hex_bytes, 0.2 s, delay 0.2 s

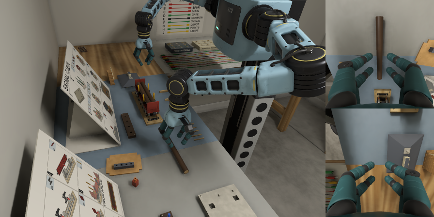R -81 487 1124, 0 100 0, -94 0 -35, 22, tips 19 -19 131, 19 19 131, -19 19 131, -19 -19 131. L 66 523 559, 0 100 0, -94 1 -34, 29, tips 19 23 131, 19 -23 131, -19 -23 131, -19 23 132. Base. Camera 588, 3 58 82, 100 -4 0

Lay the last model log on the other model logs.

800800800800800800CFC8008008008008008008008008008008008008048008B37F78097F2BD0800800800800800800800800800800800800800800800
